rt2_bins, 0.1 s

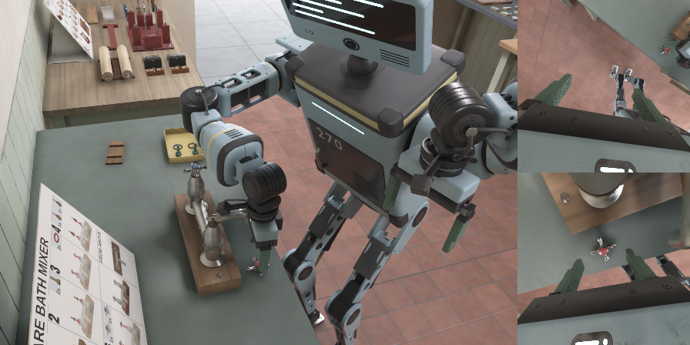R 432 63 67, -1 0 -100, -42 -91 0, 76. L 339 352 342, 0 0 -100, 0 -100 0, 110. Base. Camera 900 587 850, -51 -60 -62, -79 62 5

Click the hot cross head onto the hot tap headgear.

0 128 129 125 127 128 132 79 128 128 128 128 128 128 0 128 128 128
